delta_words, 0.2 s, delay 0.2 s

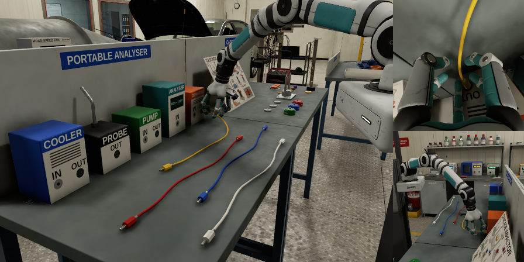R 79 373 1362, -21 97 13, -94 -23 25, 49, tips 0 -33 147, 32 -10 146, 19 27 146, -19 26 147, -31 -10 146. Base. Camera 419, 0 32 95, 100 0 0

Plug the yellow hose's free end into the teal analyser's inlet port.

R right 6 up 11 near 2 tipaway 0 close 1t500501500i499500500m500500500r500500500l500500500 B500500500
